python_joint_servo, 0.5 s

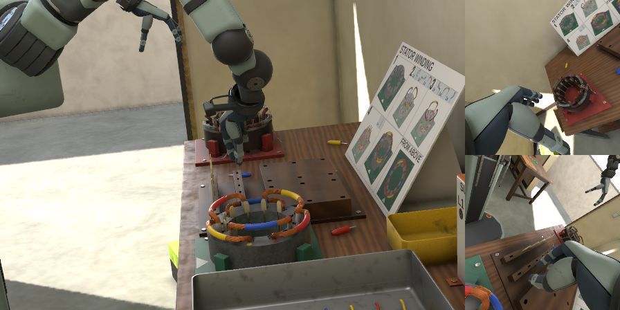R joints 133 22 -28 107 -45 -35 -101, 396 -296 152, -1 -2 -100, 2 100 -2, 8, tips 12 24 105, 13 54 106, 5 37 62, -8 34 55. L joints 169 -12 -20 139 -23 4 -7, 424 235 297, 1 0 -100, -100 0 -1, 81, tips 13 10 103, 18 -89 104, 3 -89 105, -11 -90 102. Torso joints 782. Base. Camera -48 -1507 574, 32 89 -31, 92 -37 -10
right.servo_j([2.317, 0.381, -0.480, 1.872, -0.785, -0.619, -1.770])
right.gripper.move(0.008)
right.move_thumb(0.012, 0.024, 0.105)
right.move_index(0.013, 0.054, 0.106)
right.move_middle(0.005, 0.037, 0.062)
right.move_ring(-0.008, 0.034, 0.055)
left.servo_j([2.944, -0.218, -0.356, 2.419, -0.408, 0.069, -0.114])
left.gripper.move(0.081)
left.move_thumb(0.013, 0.010, 0.103)
left.move_index(0.018, -0.089, 0.104)
left.move_middle(0.003, -0.089, 0.105)
left.move_ring(-0.011, -0.090, 0.102)
torso.move(0.782)
base.move(0.000, 0.000, 0.000)

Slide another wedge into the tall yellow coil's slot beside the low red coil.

right.servo_j([2.212, 0.340, -0.330, 2.140, -0.707, -0.122, -1.664])
right.move_thumb(0.012, 0.025, 0.105)
right.move_index(0.012, 0.054, 0.106)
right.move_middle(0.005, 0.037, 0.061)
left.servo_j([2.943, -0.219, -0.355, 2.418, -0.407, 0.068, -0.112])
